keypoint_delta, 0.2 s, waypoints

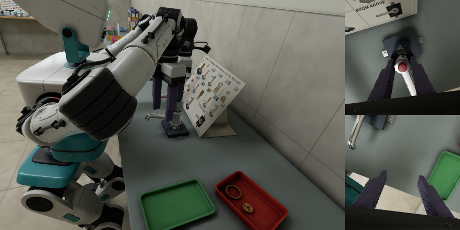R -3 311 513, 0 100 0, 56 0 -83, 66. L 59 344 715, 1 100 0, 11 0 -99, 33. Base. Camera 530, 5 53 85, 100 -9 0

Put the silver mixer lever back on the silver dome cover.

R501501500500499500500499500 L501512500495499532502499468 B500500500
